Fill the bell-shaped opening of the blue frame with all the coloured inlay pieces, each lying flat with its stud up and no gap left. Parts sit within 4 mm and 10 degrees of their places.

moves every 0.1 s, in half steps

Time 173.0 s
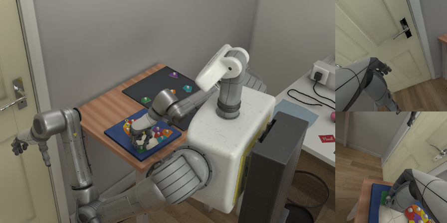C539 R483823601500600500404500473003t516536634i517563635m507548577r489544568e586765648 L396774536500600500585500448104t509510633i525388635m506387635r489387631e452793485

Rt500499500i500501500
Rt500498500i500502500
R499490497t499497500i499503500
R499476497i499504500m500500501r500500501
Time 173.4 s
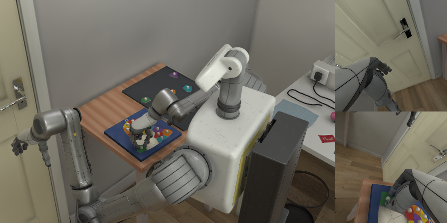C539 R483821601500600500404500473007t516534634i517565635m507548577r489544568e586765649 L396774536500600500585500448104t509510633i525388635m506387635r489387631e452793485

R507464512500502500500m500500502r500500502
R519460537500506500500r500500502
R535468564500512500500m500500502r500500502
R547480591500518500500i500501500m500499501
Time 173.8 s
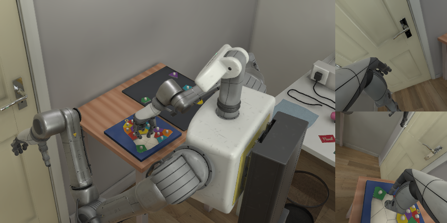C539 R488815610500600500402500479009t516533634i517567635m507548579r489543571e591756652 L396774536500600500585500448104t509510633i525388635m506387635r489387631e452793485

R557490610500526500500m500499501
R560496616500534500500
R560498616500540500500
R560500619501542498500
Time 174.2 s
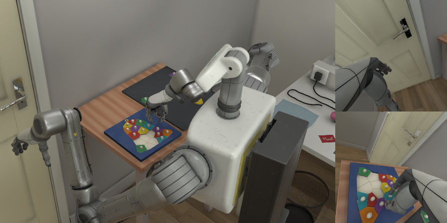C539 R500814635500600499400500504008t516533634i517568635m507547580r489543571e608742651 L396774536500600500585500448104t509510633i525388635m506387635r489387631e452793485

R558498618503542499500
R558498618503542499500
R560498619503542499500
R561500617501542498500
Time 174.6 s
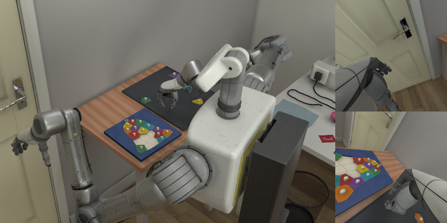C539 R510814657500600500404500529008t516533634i517568635m507547580r489543571e618732648 L396774536500600500585500448104t509510633i525388635m506387635r489387631e452793485

R560500616500542500500e523470491
R558498618502544501500e513478494
R560498619503542499500
R560498619503542499500
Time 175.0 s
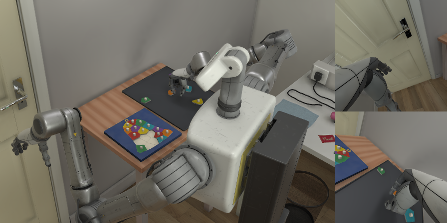C539 R524814686500600499420500559008t516533634i517568635m507547580r489543571e622726647 L396774536500600500585500448104t509510633i525388635m506387635r489387631e452793485

R557500613501538498500
R552502602503532499500
R543508584503524499500
R535514567503518499500
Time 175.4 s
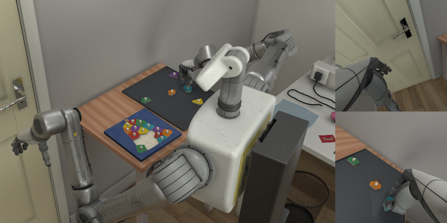C539 R534815706499600499434500575008t516533634i517568635m507547580r489543571e622726647 L396774536500600500585500448104t509510633i525388635m506387635r489387631e452793485

R522520546501510498500
R513524523501504498500
R504518508
R503508499
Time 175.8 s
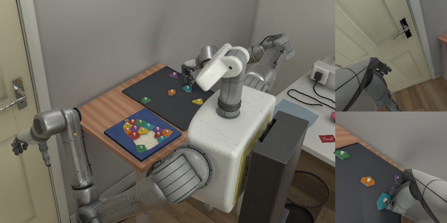C539 R537820711500600500436500577008t516533634i517568635m507547580r489543571e620730647 L396774536500600500585500448104t509510633i525388635m506387635r489387631e452793485

hold
hold
hold
R499502497
R499506497
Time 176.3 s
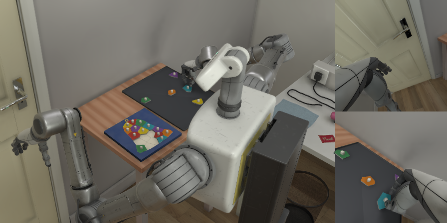C539 R537820711500600500436500577008t516533634i517568635m507547580r489543571e620731647 L396774536500600500585500448104t509510633i525388635m506387635r489387631e452793485

R499512497
R501514496
R502512497
R502508497
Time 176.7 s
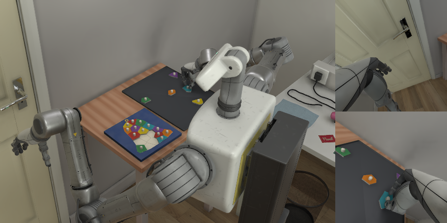C539 R537823711500600500436500577008t516533634i517568635m507547580r489543571e620734647 L396774536500600500585500448104t509510633i525388635m506387635r489387631e452793485

R501504498
hold
hold
hold
Rt501504500i500498500
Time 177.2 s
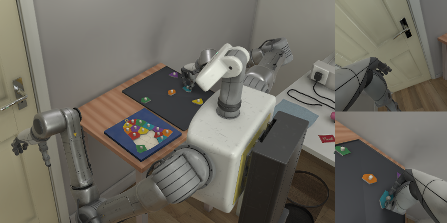C539 R537824711500600500436500577008t516533634i517567635m507547580r489543571e620735647 L396774536500600500585500448104t509510633i525388635m506387635r489387631e452793485

Rt501505500i500497500
Rt501505500
Rt501504500i500497500
Rt500504500i500496500
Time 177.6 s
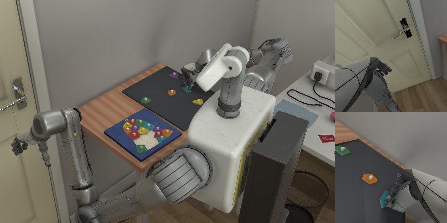C539 R537824711500600500436500577002t516538634i517565635m507547580r489543571e620735647 L396774536500600500585500448104t509510633i525388635m506387635r489387631e452793485

Rt501504500i500498500
Rt500502499r500500499
Rm500500498r500500498
R501490496
R501476496m500500497r500500498
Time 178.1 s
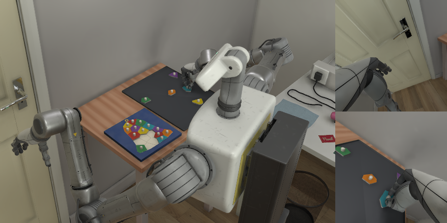C539 R537823711500600500436500577001t517539634i517564636m507547578r489543569e620735647 L396774536500600500585500448104t509510633i525388635m506387635r489387631e452793485

R496460488500498500500
R489446473500496500500
R472448448500490500500
R456460418500482500500
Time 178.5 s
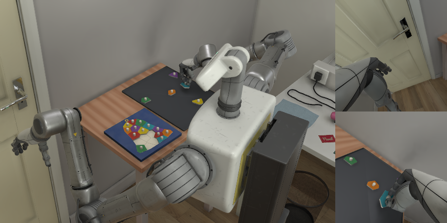C539 R533814704500600500432500574001t517539634i517564636m507547577r489543568e621727647 L396774536500600500585500448104t509510633i525388635m506387635r489387631e452793485

R444478396500474500500
R441490386500466500500
R438496384499460502500
R436498383499458502500t500503499i500497499
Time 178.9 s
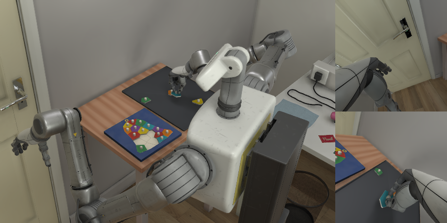C539 R520812681500600501417500555001t517539634i517564636m507547577r489543568e621726647 L396774536500600500585500448104t509510633i525388635m506387635r489387631e452793485

R435498380497458501500e472520513
R435498380498458499500
R435498380500458500500
R437498381499458502500
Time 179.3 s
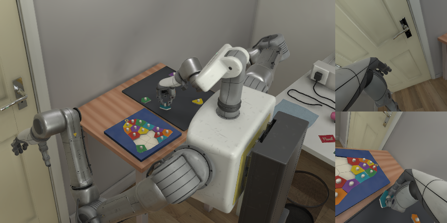C539 R507812657500600501404500529001t517539634i517564635m507547577r489543568e616732649 L396774536500600500585500448104t509510633i525388635m506387635r489387631e452793485

R436498383497458501500
R436498383497458501500
R436498383500458500500
R438498384500460500500
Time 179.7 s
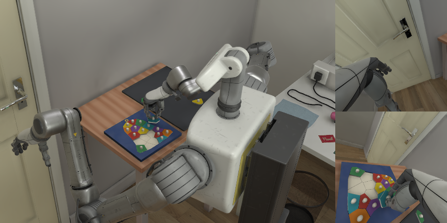C539 R494812634500600501400500499001t517539634i517564635m507547577r489543568e605742652 L396774536500600500585500448104t509510633i525388635m506387635r489387631e452793485

R442500389499464502500
R447504400497468501500
R458514419498476499500
R469526441500484500500
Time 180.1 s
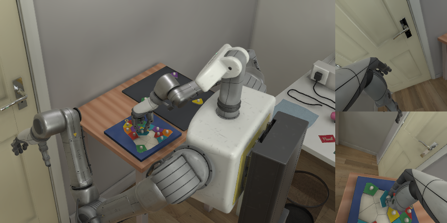C539 R483814615501600500402501479001t517539634i517564635m507547577r489543568e591753653 L396774536500600500585500448104t509510633i525388635m506387635r489387631e452793485

R481534463499492502500
R492532483499496502500
R501520496
R503508499
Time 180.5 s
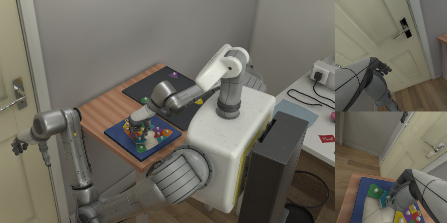C539 R482820612500600500403500476001t517539634i517564635m507547577r489543568e587759651 L396774536500600500585500448104t509510633i525388635m506387635r489387631e452793485

hold
hold
hold
R504502498
R504504498500498500500
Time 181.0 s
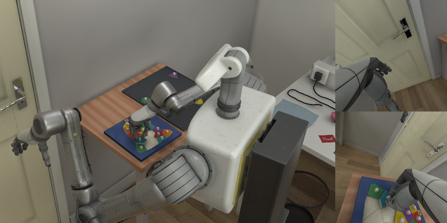C539 R482821612500600500403500476001t517539634i517564635m507547577r489543568e588759651 L396774536500600500585500448104t509510633i525388635m506387635r489387631e452793485

R503506499
R501506498
R499506497
R498504496
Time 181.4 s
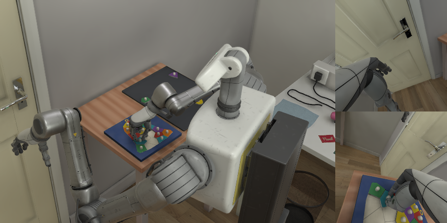C539 R482822612500600500403500475001t517539634i517564635m507547577r489543568e588760650 L396774536500600500585500448104t509510633i525388635m506387635r489387631e452793485

R498502496
hold
R499500497
hold
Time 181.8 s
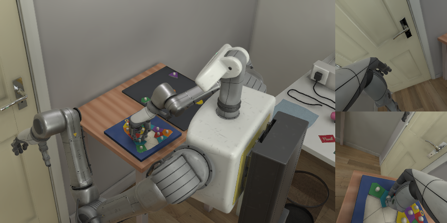C539 R482823612500600500403500475001t517539634i517564635m507547577r489543568e587761650 L396774536500600500585500448104t509510633i525388635m506387635r489387631e452793485

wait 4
R501500498
hold
hold
Rt500501500i500499500
R501498498t500501500i500499500
Rt500499500i500501500
Ri500501500
Rt500499500i500502500
R502496497t500498500
R502484497t499497500i499504500
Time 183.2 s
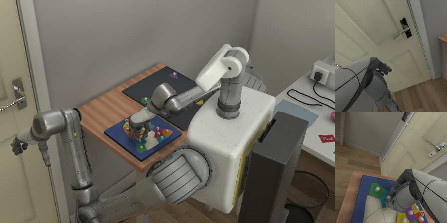C539 R482823612500600500403500475003t516537634i517565635m507547577r489543568e588761650 L396774536500600500585500448104t509510633i525388635m506387635r489387631e452793485

R500472500m500500501r500500501
R500462522t500498500m500500502r500500502
R502462547500498500500t500498500m500500502r500500502
R505470580500496500500m500500502r500500502
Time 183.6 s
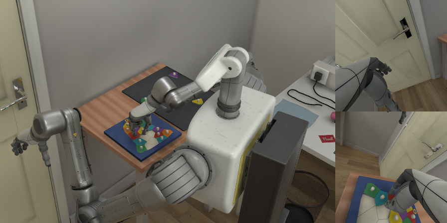C539 R482816617500600500403500475008t516534634i516568635m507547578r489543570e588754653 L396774536500600500585500448104t509510633i525388635m506387635r489387631e452793485

R506482603500496500500
R507490620500496500500
R507496623500494500500
R508496625500494500500
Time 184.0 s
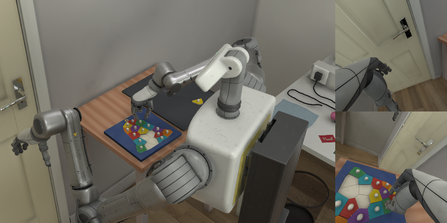C539 R483814640500600500404500471009t516533634i516568635m507547580r489543571e591739656 L396774536500600500585500448104t509510633i525388635m506387635r489387631e452793485

R508496625500494500500
R506496624503494499500
R507498620503494499500
R506500610501494498500m500500501
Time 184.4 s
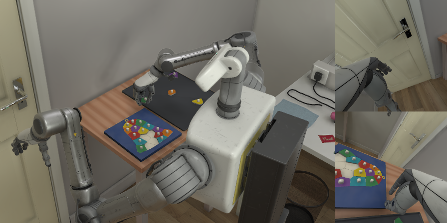C539 R484814667500600500406500467009t516533634i516568635m507547580r489543571e588734658 L396774536500600500585500448104t509510633i525388635m506387635r489387631e452793485

R506504595500494500500
R505512575
R503518557503496499500
R501520534503498499500
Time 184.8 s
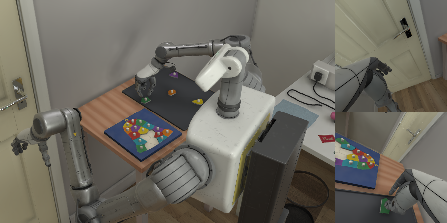C539 R485817684500600499407499464009t516533634i516568635m507547580r489543571e582739657 L396774536500600500585500448104t509510633i525388635m506387635r489387631e452793485

R503520514
R503512502
hold
hold
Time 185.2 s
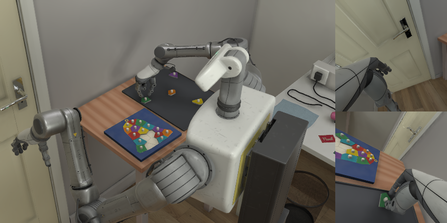C539 R485820686500600500407500464009t516533634i516568635m507547580r489543571e580741657 L396774536500600500585500448104t509510633i525388635m506387635r489387631e452793485

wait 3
R501496496
hold
R499496497
hold
hold
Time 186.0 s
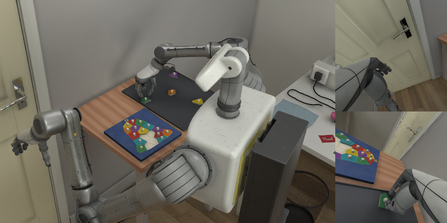C539 R485820686500600500407500464009t516533634i516568635m507547580r489543571e580741657 L396774536500600500585500448104t509510633i525388635m506387635r489387631e452793485

R501500496
R501506496
R501512498e488504499
R501514498
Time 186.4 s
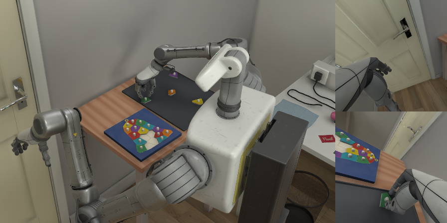C539 R485822686500600500407500464009t516533634i516568635m507547580r489543571e579742657 L396774536500600500585500448104t509510633i525388635m506387635r489387631e452793485

R499512497
R501510496
hold
hold
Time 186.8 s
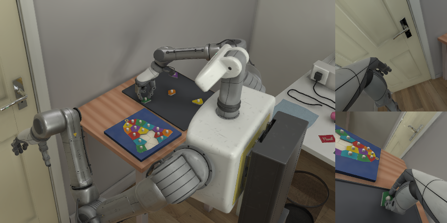C539 R485824686500600500407500464009t516533634i516568635m507547580r489543571e579743657 L396774536500600500585500448104t509510633i525388635m506387635r489387631e452793485

hold
Rt500503500i500497500
R501498498t501505500i501495500
hold
Rt501504500i501495500
Rt500504500i500495500
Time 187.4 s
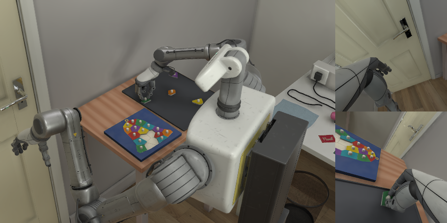C539 R485824686500600500407500464002t516537634i517564636m507547580r489543571e579743657 L396774536500600500585500448104t509510633i525388635m506387635r489387631e452793485

Rt500500499i500498500
Rt500502499i500498499m500500498r500500499
Rm500500497r500500498
R501490496t500505499i500497499
